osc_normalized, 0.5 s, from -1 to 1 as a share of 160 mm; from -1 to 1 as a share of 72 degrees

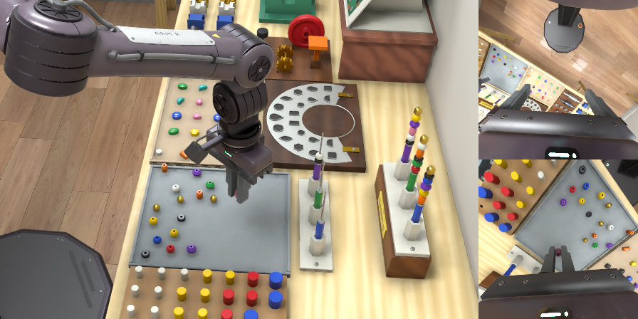R 429 -472 101, 1 0 -100, -34 94 0, 11. L 304 -52 413, 0 0 -100, 0 100 0, 110. Base. Camera 85 -1170 922, 32 65 -69, 90 -43 2

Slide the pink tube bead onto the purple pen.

[0.609, 0.124, 0.409, 0.000, 0.000, 0.000, 0.84, 0.001, 0.000, 0.000, 0.000, 0.000, 0.000, -1.00, 0.000, 0.000, 0.000]
